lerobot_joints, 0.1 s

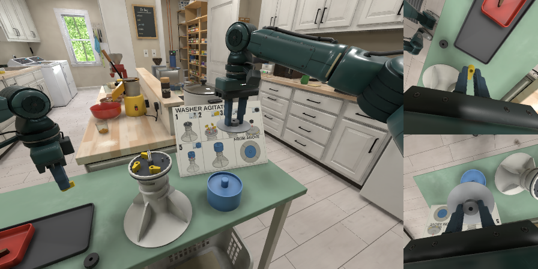R joints 117 33 -99 69 110 -104 26, 536 -227 307, -1 1 -100, -17 99 1, 31. L joints 111 40 -108 83 106 -89 -23, 523 239 191, -2 1 -100, 89 45 -1, 14. Torso joints 375. Base. Camera 118 -23 502, 86 -22 -47, -25 -97 0
{"right_j1.pos": 117.0, "right_j2.pos": 33.4, "right_j3.pos": -99.4, "right_j4.pos": 68.9, "right_j5.pos": 109.6, "right_j6.pos": -103.6, "right_j7.pos": 26.2, "right_grip.pos": 28, "left_j1.pos": 111.0, "left_j2.pos": 40.4, "left_j3.pos": -107.9, "left_j4.pos": 83.2, "left_j5.pos": 106.5, "left_j6.pos": -89.0, "left_j7.pos": -23.2, "left_grip.pos": 13, "t1.pos": 375.1, "forward.pos": 0.0, "left.pos": 0.0, "turn_left.pos": 0.0}

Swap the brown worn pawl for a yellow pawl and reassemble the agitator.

{"right_j1.pos": 117.0, "right_j2.pos": 33.4, "right_j3.pos": -99.4, "right_j4.pos": 68.9, "right_j5.pos": 109.6, "right_j6.pos": -103.6, "right_j7.pos": 26.2, "right_grip.pos": 0, "left_j1.pos": 114.6, "left_j2.pos": 35.6, "left_j3.pos": -105.9, "left_j4.pos": 79.7, "left_j5.pos": 110.1, "left_j6.pos": -93.5, "left_j7.pos": -14.0, "left_grip.pos": 0, "t1.pos": 375.1, "forward.pos": -0.1, "left.pos": 0.2, "turn_left.pos": 0.0}
